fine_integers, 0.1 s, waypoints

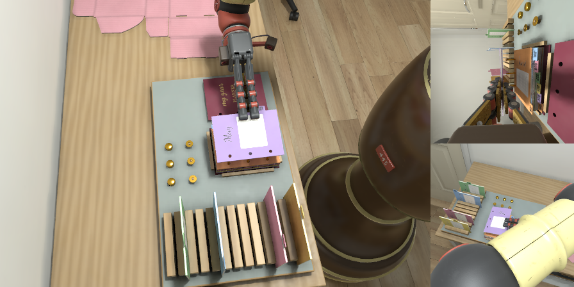R 471 -183 878, 18 96 -19, -4 -19 -98, 3. Base. Camera 670 167 1555, -14 -40 -91, -95 30 1
47103,-18310,87844,-17606,1606,-1314,311,0,0,0

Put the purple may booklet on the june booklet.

47154,-18248,86661,-17589,1603,-1314,2,63,-21,0
